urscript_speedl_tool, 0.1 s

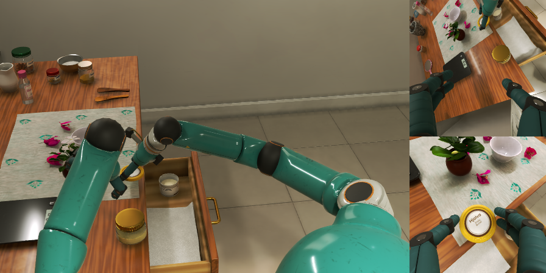R -219 935 1249, -51 79 35, 46 -10 88, 64, tips 0 -42 146, 12 37 147, -12 42 147. L -245 735 938, -26 82 51, 83 46 -33, 88, tips 0 53 146, 12 -52 147, -12 -52 147. Camera 1118, 0 55 83, 100 1 0

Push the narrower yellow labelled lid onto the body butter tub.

speedl(in_tool([-0.122, 0.178, -0.063, 0.00, 0.00, 0.00]), a=5) # right
rq_move(156) # right
set_thumb([0.000, 0.019, 0.000]) # right
set_index([0.000, 0.000, 0.000]) # right
set_middle([0.000, 0.000, 0.000]) # right
speedl(in_tool([-0.001, 0.000, 0.000, 0.00, 0.00, 0.00]), a=5) # left
rq_move(75) # left
set_thumb([0.000, 0.000, 0.000]) # left
set_index([0.000, 0.000, 0.000]) # left
set_middle([0.000, 0.000, 0.000]) # left
